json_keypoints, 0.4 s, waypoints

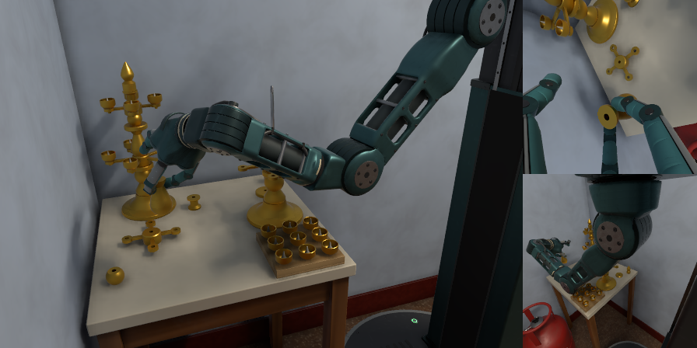R 656 -95 926, 36 -50 -79, -27 75 -60, 60, tips 0 -78 153, 9 5 154, -22 13 154. Base. Camera 663 656 1252, -25 -88 -41, -96 28 -3
{"arm": {"points": [612.5, -34.6, 1019.8, 667.0, -124.5, 949.7, 645.3, -65.0, 901.6], "thumb": [0.0, -77.8, 152.6], "index": [9.5, 5.5, 153.9], "middle": [-22.1, 12.7, 154.2]}, "base": [0.0, 0.0, 0.000]}

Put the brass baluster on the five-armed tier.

{"arm": {"points": [522.3, -82.8, 1125.2, 539.0, -181.4, 1051.5, 540.4, -130.3, 1011.8], "index": [-5.0, -2.3, 145.2], "middle": [-8.0, 4.5, 148.3]}}
